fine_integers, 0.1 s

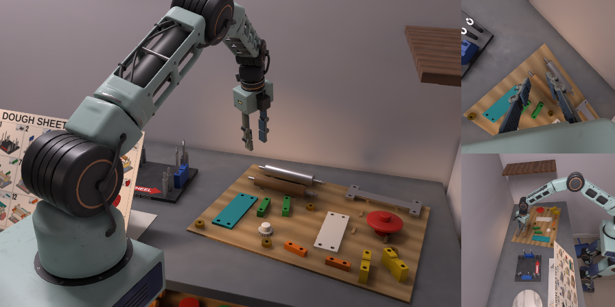R 733 29 959, 27 3 -96, 89 -39 24, 41. Base. Camera -392 -474 1509, 80 41 -44, 47 -88 2
73327,2876,95910,24936,16536,3719,4087,0,0,0

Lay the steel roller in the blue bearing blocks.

76018,-1003,94410,22898,18744,3545,4068,-23,16,0
